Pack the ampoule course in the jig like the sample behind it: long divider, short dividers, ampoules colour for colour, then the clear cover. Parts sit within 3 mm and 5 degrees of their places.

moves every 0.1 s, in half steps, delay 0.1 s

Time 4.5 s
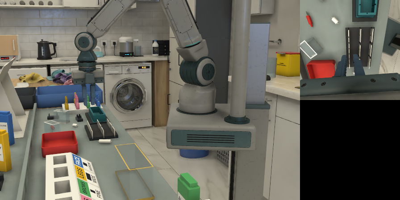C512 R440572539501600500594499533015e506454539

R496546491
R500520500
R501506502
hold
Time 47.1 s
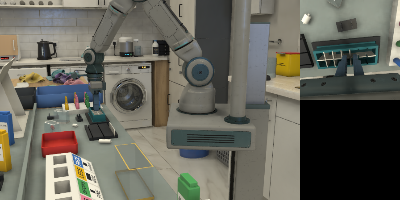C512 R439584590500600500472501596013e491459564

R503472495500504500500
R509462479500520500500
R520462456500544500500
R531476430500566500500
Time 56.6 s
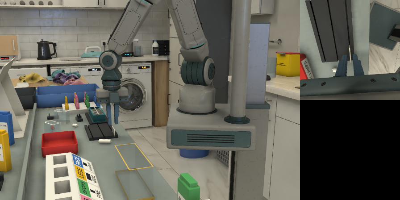C512 R464584531501600500596500528013e516453528

hold
hold
R502508499
R502518499
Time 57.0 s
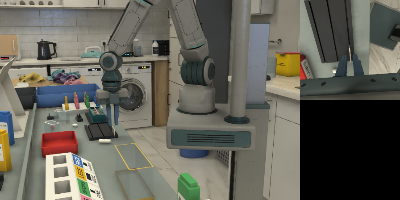C512 R464584531500600500596500528013e516453528

R502520501
R501516502
R500508500
R500504500500500500487
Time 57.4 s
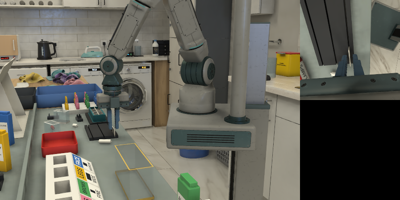C512 R465588531500600500596500528013e513455527

R500502500
hold
hold
R500498500
R500480500
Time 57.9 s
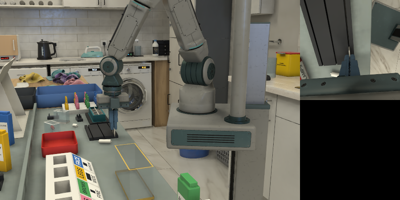C512 R465588531500600500596500528001e513455527

R501454502
R499424504500498500500
R495410514500492500500
R485428537500476500500
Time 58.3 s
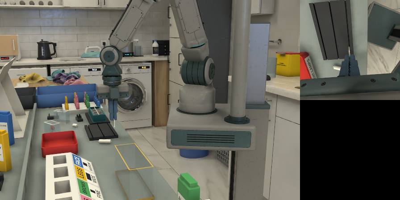C512 R464576531500600500595500530001e519451531

R473460565500460500500
R460486593499440498500
R453496613502426499500e455506526
R450500625502422499500e447510526
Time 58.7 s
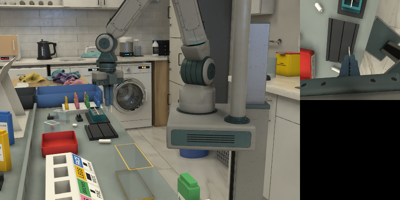C512 R458568547501600499580500560001e521447541

R450500625500420500500e443514533
R450500627500418500500
R450500627502418499500
R450500625502418501500
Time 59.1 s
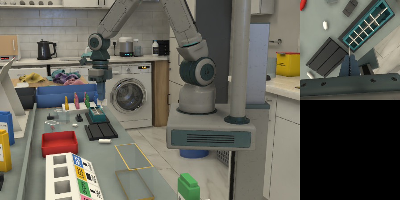C512 R447568573501600499534501594001e510450548

R451502620500422500500
R459516606500434500500
R467532581500448500500
R479540547502466501500
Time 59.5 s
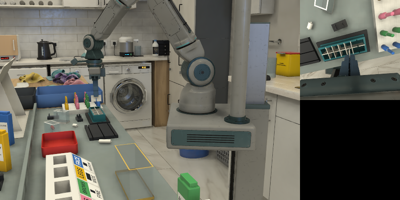C512 R438571596501600499483502598001e497455560

R491538521502484501500
R499526504
R501514502
hold
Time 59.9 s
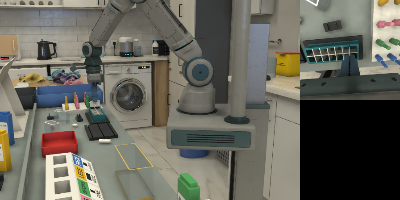C512 R436578601501600500472501596001e490460565

hold
R499500498
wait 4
R500502500
R498504501
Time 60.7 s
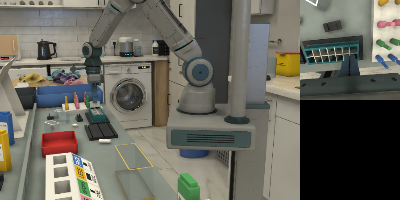C512 R436578601501600500472501596001e490460564

R498506501
hold
R500506500
R502506499
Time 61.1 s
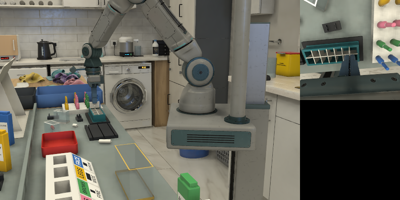C512 R435579601501600500472500596001e489460565

R500508500
R500510500
R500510500
R500510500
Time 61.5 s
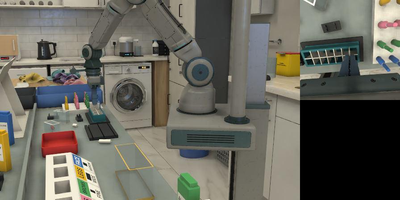C512 R435581601501600500472500596001e488461565

R500510500
R500510500
R500510500
R500510500
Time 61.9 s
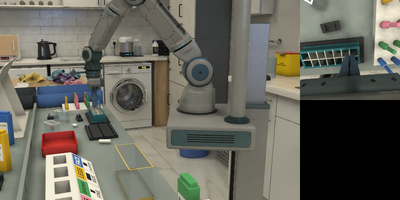C512 R435583601501600500472500596001e487462565

R500508500
hold
hold
hold
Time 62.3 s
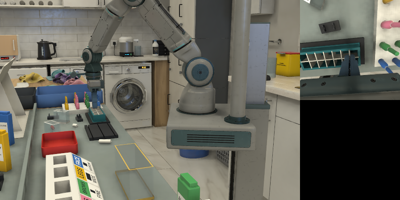C512 R435584601501600500472500596001e486463566

R500500500500500500512
hold
hold
hold
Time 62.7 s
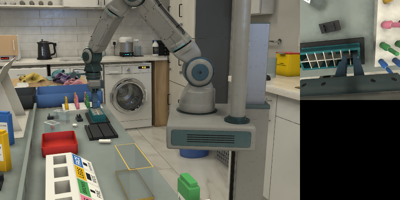C512 R435584601501600500472500596013e486463566

R501490502
R501474504
R504452515500500500509e522482496
R505432536e530478503
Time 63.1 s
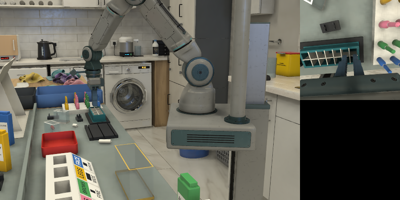C512 R436579602501600500472500596017e489460565

R507434560e525482518
R509454582e510496532
R512480586e495506536
R508500572
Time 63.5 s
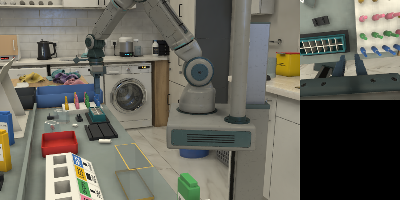C512 R437569617501600499472501596022e492459571

R506512548
R502520524
R502518508
hold
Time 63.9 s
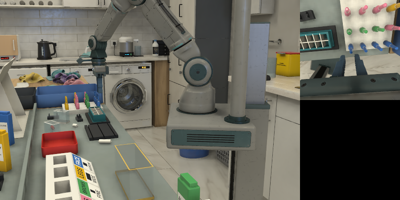C512 R438572624501600499472501596022e489461575

R500502500
hold
hold
R494502502
R490502503
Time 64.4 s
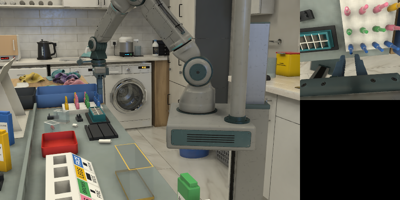C512 R438573624501600500472501596022e489461575

R490504501
R492506500
R496514501
R498522501
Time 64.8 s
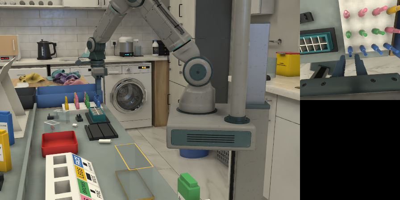C512 R436574624501600500472501596022e487463575

R500522500
R500516500
R500510500
R500506500500500500484
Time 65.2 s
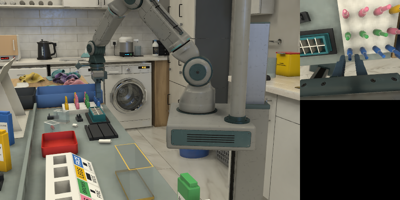C512 R436578624501600500472501596022e486464576

R500504500
hold
hold
R500498500
R500478500
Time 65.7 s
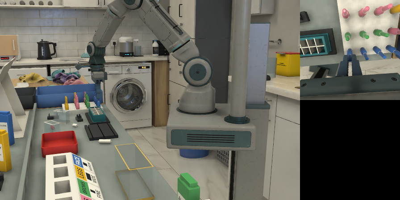C512 R436578624500600500472500596007e485464576

R499454498
R501424489
R504408474
R506428445
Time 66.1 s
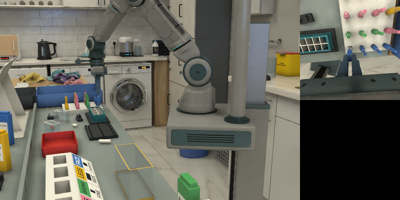C512 R436570623500600500472501596007e490461574

R510464411
R509490384e542474448
R512498371e544476445
R512500365498500501500e543478452
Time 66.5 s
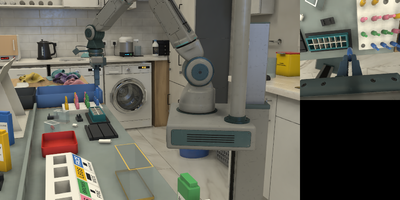C512 R438559606501600500472500596007e500453565

R513502368
R512518387
R508534413
R503542448
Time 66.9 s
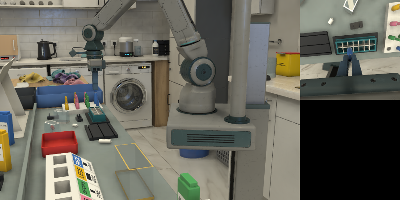C512 R441562577500600500472500596007e508450555

R502538475
R500524492
hold
hold
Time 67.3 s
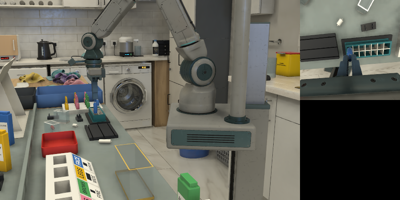C512 R441568572501600499472501596007e505451554

hold
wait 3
R502500501
R505502503
hold
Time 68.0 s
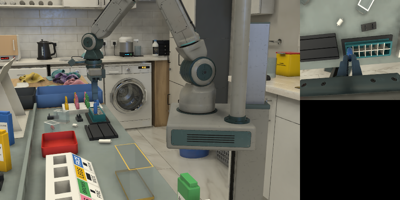C512 R442568572501600499472501596007e505451554

R501504502
R500506500
R500506500
R500508500
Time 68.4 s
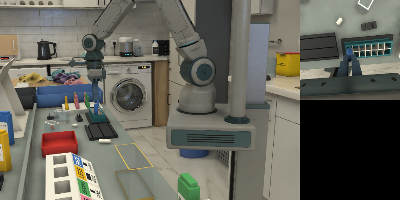C512 R442569573501600499472501596007e504451554

R500510500
R500512500
R500510500
R500510500
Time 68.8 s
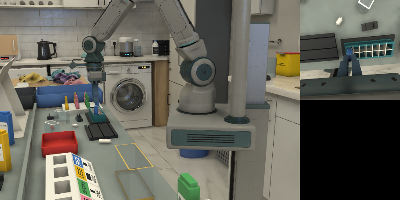C512 R442572573501600499472501596007e503452554

R500512500
R500512500
R500512500
R500510500
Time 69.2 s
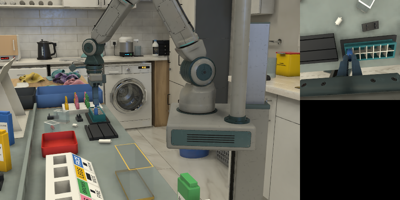C512 R442574573501600499472501596007e502453554

R500510500
R500508500
R502508499
hold
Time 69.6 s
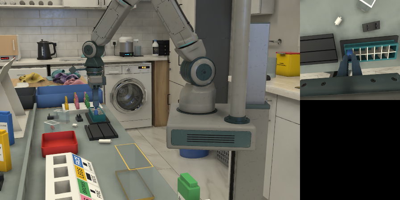C512 R442576573501600499472501596007e500454554

R500502500
R500500500
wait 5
R500500500500500500504
hold
hold
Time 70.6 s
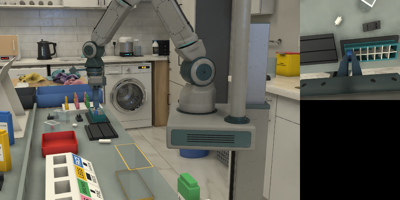C512 R442576572501600499472501596012e500454554

hold
R500490500
R501472502
R497458503
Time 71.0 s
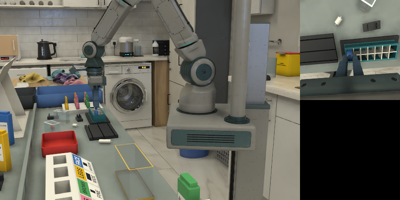C512 R442575572501600499472501596011e502453554

R494454508
R480464520500500500510
R461482539
R439496559
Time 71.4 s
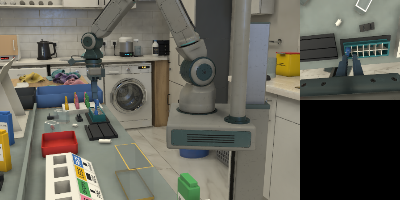C512 R440567574500600499472501596016e505451555

R423502576
R413500587
R410500591
R410500590
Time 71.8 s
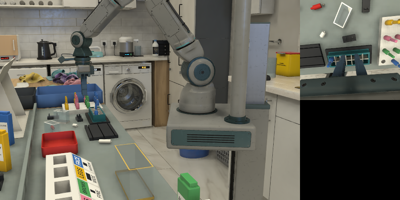C512 R422566591501600499472501596021e488461562

R413500589502500499500
R422504580
R434512565
R453520543
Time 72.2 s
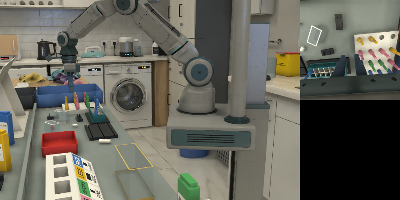C512 R407567607502600499472501596021e477471569

R475528523e476532510
R492526508
R498514501
hold
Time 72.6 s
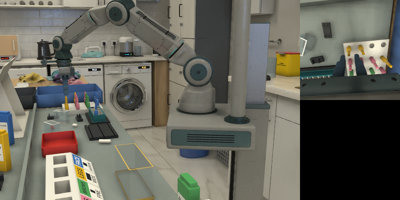C512 R400572613501600499472501596021e470479573

hold
hold
R501502498
R501508496
R501514496
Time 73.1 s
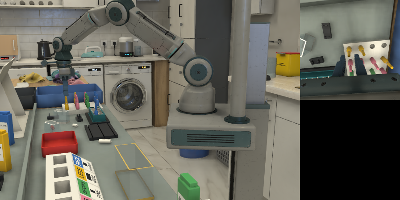C512 R400573613501600499472501596021e470479573

R501520496
R501522498
R500520500
R501514502
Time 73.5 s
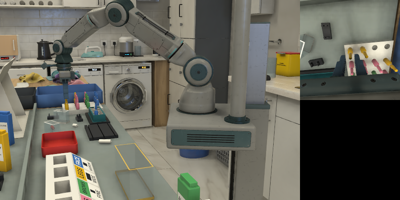C512 R400576612501600499472501596021e470480573

R500508500500500500485
hold
R500500500
hold
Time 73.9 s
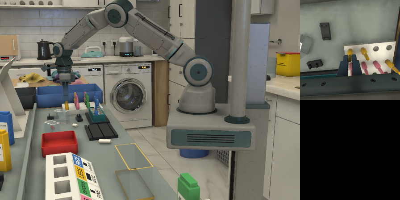C512 R400579612501600499472501596007e469481573

R501496502
R500478500501500502497
R502456499501500502505
R510434497500500500500
R520426491
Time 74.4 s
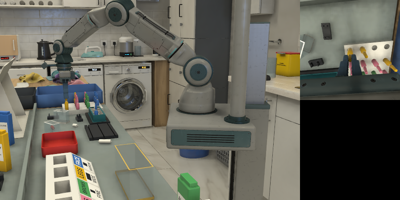C512 R400574612500600500472500596007e471479573

R544446478
R571474465
R597494450e569434462
R608498439e578432459
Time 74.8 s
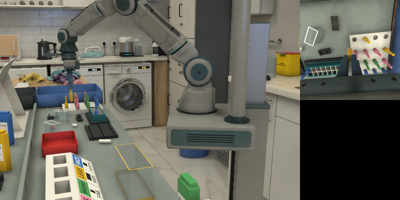C512 R409563608500600500472500596007e480468569

R610500430e585436461
R606500423e587444467
R597502413e585452470
R583502406e578460474
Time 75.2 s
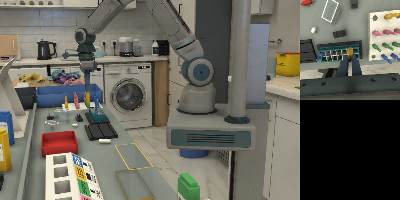C512 R432563594500600500472500596007e497455561

R560506414e559474479
R540512430e535486485
R520522456498500501500e508496490
R507528480e490504492
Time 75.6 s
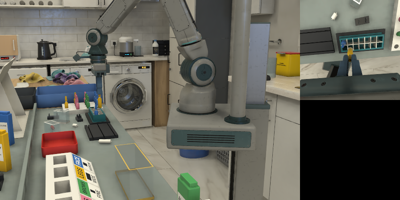C512 R446564577501600500472500596007e510449557

R502520493
R499508498
hold
hold
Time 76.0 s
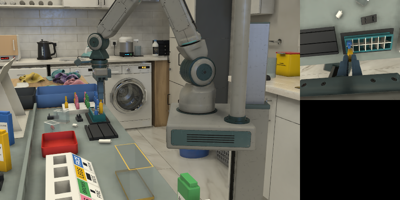C512 R447568574500600500472500596007e509449555

hold
hold
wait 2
R500504500
R502506499
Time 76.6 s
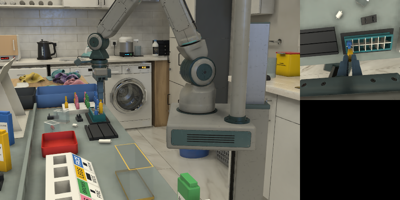C512 R447568574500600500472500596007e509449555

R500508500
R500508500
R500510500
R500512500
